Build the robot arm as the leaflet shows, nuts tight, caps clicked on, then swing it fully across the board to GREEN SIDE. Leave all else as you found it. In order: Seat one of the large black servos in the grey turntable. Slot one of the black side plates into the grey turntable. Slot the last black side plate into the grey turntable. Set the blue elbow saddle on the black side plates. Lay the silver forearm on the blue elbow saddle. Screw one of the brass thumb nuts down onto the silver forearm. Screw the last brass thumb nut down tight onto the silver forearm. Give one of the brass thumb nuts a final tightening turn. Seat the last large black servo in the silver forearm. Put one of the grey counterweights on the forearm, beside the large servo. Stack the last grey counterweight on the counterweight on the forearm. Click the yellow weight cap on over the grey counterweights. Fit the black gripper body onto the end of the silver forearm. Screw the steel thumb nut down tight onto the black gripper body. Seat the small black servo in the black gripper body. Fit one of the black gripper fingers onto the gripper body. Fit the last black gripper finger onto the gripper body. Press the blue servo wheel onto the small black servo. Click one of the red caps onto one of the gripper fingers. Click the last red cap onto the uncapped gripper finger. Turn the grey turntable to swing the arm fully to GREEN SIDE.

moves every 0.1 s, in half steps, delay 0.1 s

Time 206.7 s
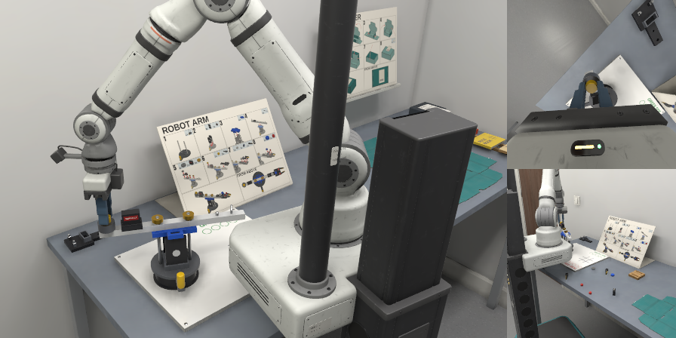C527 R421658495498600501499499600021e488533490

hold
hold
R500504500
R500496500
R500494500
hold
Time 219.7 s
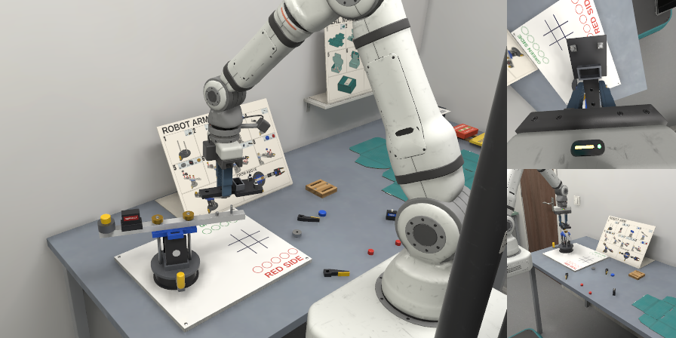C527 R489644508499600500533501406028e544525460

R522552541503512499500
R507542516
R502524501
R501508498
hold
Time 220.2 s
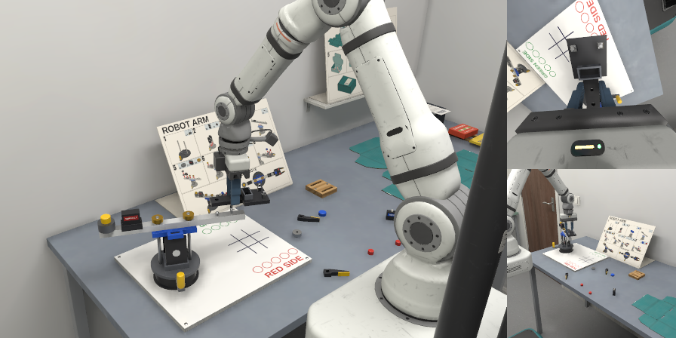C527 R493655515499600501526502403028e541530469

hold
hold
hold
R501502498499500497500
R501506498
R501510498498500499500
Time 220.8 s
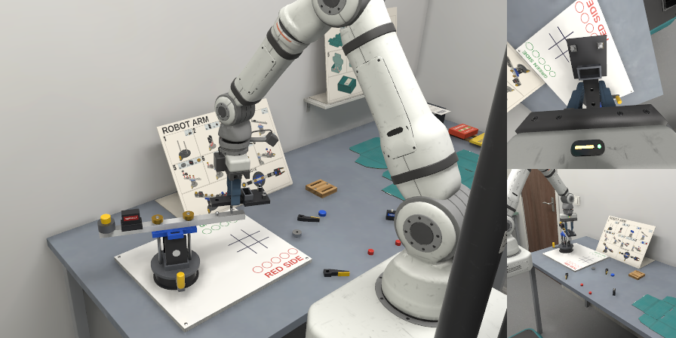C527 R493655515499600501526501403028e541530469

R503514499
R502520501
R500526500
R500528500
R500524500
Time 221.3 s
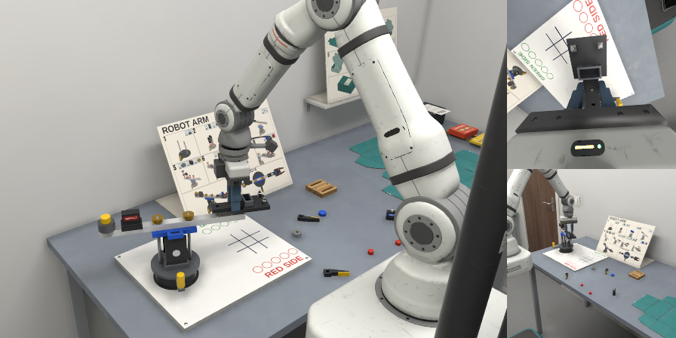C527 R493660515500600500526500403028e539533471

hold
R500500500
R501498498
hold
hold
R500500500500500500513
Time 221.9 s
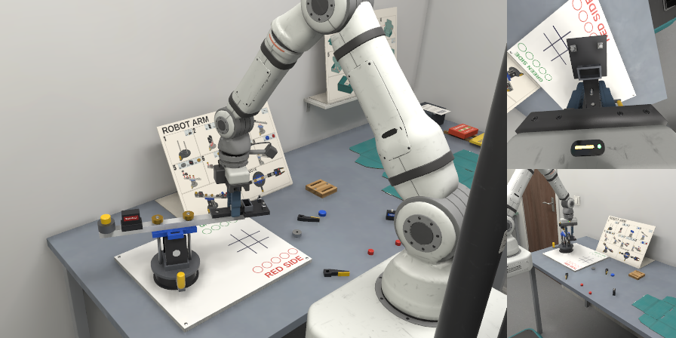C527 R493663515500600500526500403028e537534472

hold
R500498500
hold
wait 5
R502498501
R500486500
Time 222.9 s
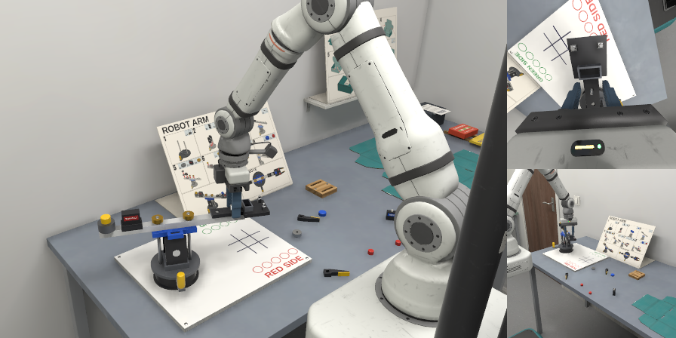C527 R493663515500600500526500403041e537534472

R501470498
R509450505500494500500
R522432518500482500500
R542440539500468500500
R566474561500456500500
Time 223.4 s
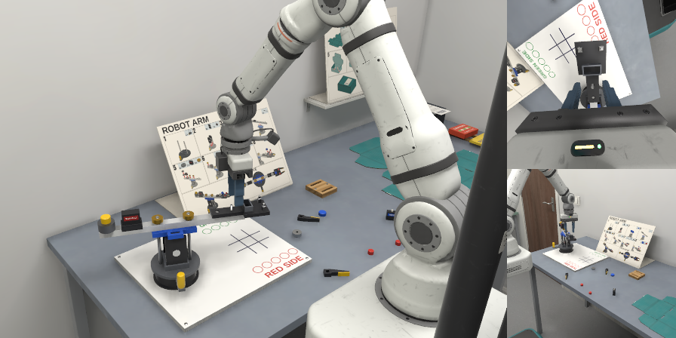C527 R495653516500600501532501405041e543529469

R581504575500446500500
R586518578500440500500
R584522574500436500500
R580526572500434500500
R575536569503434499500
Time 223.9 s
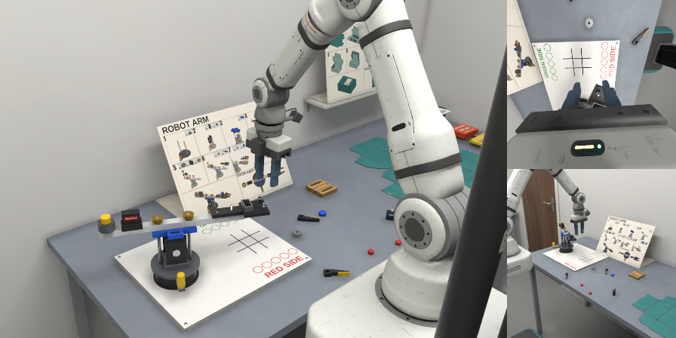C527 R516652535499600500573501432041e552530477

R571548564503434499500
R565562555503434499500
R554580549500434500500
R541596536500436500500
R527608525503440499500
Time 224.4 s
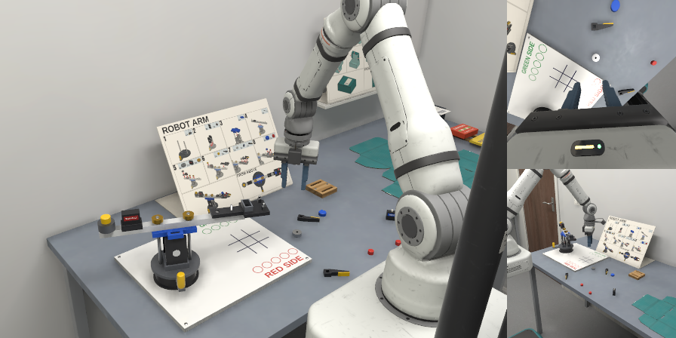C527 R534667550499600500599501486041e557539492

R515608514503448499500
R509600505503460499500
R502580501502474501500
R499556497500488500500
R500532500500496500500
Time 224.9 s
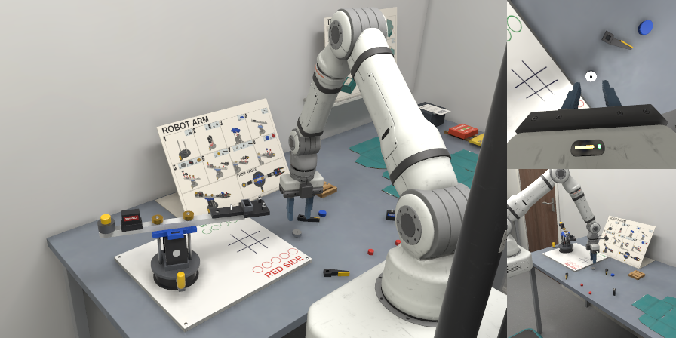C527 R538694554499600501596501527041e554555508

R500514500
hold
hold
hold
hold
R500516500501500498500
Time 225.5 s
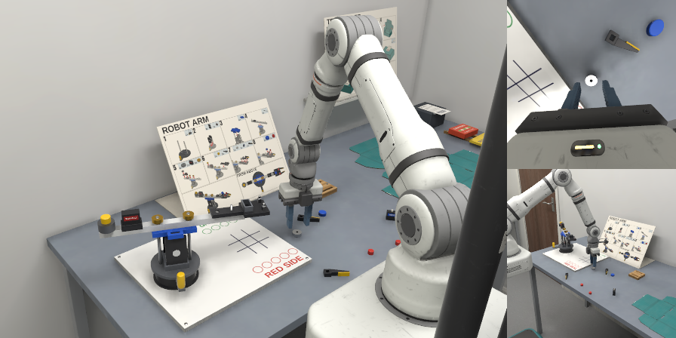C527 R538698554499600501596501529041e554559510

R498534499
R498540499
R500532500
R500518500
hold
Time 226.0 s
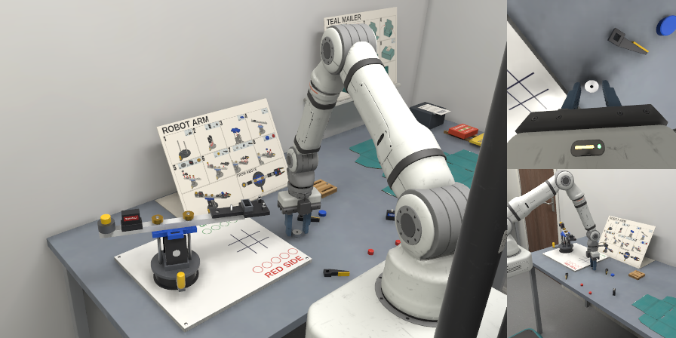C527 R538705554500600501596500529041e552564513

hold
hold
R500498500500498500460
hold
R500500500500500500500
hold
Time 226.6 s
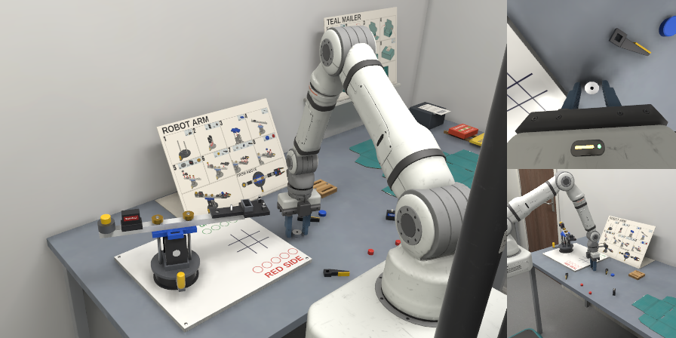C527 R538706554500600501595500530035e552565513

hold
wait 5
R501498498
R501496498
R502486501
R500472500500498500500
